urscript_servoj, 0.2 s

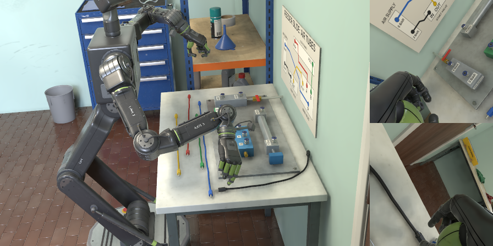R joints 25 48 -19 95 8 -116 67, 413 -502 865, -32 -13 -94, 30 -95 3, 14, tips 16 27 124, 15 67 125, 7 44 74, -10 40 66, -22 39 59. L joints 96 76 -81 143 69 -82 49, 369 254 1045, 4 17 -99, -97 26 1, 11, tips 17 -28 106, 17 -65 108, 6 -44 74, -10 -40 66, -21 -39 60. Torso joints 426. Base. Camera 303 -1886 1802, -1 89 -46, 100 -3 -8
servoj([0.4343, 0.8328, -0.3277, 1.6598, 0.1460, -2.0162, 1.1772]) # right
rq_move(218) # right
set_thumb([0.016, 0.027, 0.124]) # right
set_index([0.015, 0.067, 0.125]) # right
set_middle([0.007, 0.044, 0.074]) # right
set_ring([-0.010, 0.040, 0.066]) # right
set_little([-0.022, 0.039, 0.059]) # right
servoj([1.6759, 1.3339, -1.4116, 2.4902, 1.1989, -1.4230, 0.8577]) # left
rq_move(225) # left
set_thumb([0.017, -0.028, 0.106]) # left
set_index([0.017, -0.065, 0.108]) # left
set_middle([0.006, -0.044, 0.074]) # left
set_ring([-0.010, -0.040, 0.066]) # left
set_little([-0.021, -0.039, 0.060]) # left
set_torso([0.426])
set_base([0.000, 0.000, 0.0000])

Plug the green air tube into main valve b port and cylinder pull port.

servoj([0.5827, 1.0007, -0.5652, 1.6904, 0.3936, -2.0190, 1.3377]) # right
set_ring([-0.010, 0.041, 0.066]) # right
set_little([-0.021, 0.039, 0.059]) # right
set_index([0.017, -0.066, 0.108]) # left
set_base([0.000, 0.000, -0.0002])
